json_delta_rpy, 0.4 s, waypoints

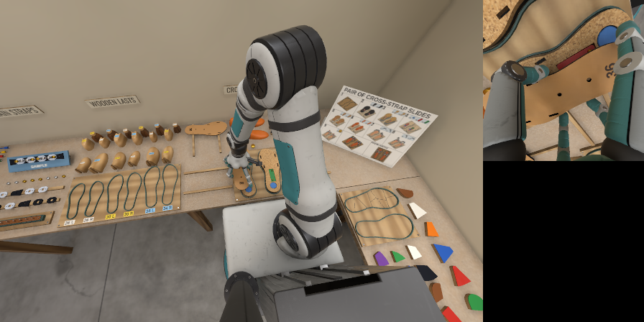R 410 131 65, -1 0 -100, -9 100 0, 83, tips 0 -48 147, 103 -34 137, 29 40 146, -29 41 146, -107 -35 134. Base. Camera 7 178 862, 49 -7 -87, -15 -99 0

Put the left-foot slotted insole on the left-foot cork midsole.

{"arm": {"position": {"x": -22.3, "y": -18.9, "z": -16.4}, "rotation": {"roll": -0.3, "pitch": 0.0, "yaw": 8.1}, "grip": 0.43, "thumb": {"thumb_x": 0.0, "thumb_y": 3.8, "thumb_z": -0.6}, "index": {"index_x": -0.3, "index_y": 0.4, "index_z": 0.3}, "middle": {"middle_x": -1.5, "middle_y": -2.8, "middle_z": -0.7}, "ring": {"ring_x": 1.2, "ring_y": -3.1, "ring_z": -0.3}, "little": {"little_x": -0.3, "little_y": -0.1, "little_z": -0.3}}, "base": {"forward": -0.2, "left": -0.2, "turn_left": 0.0}}
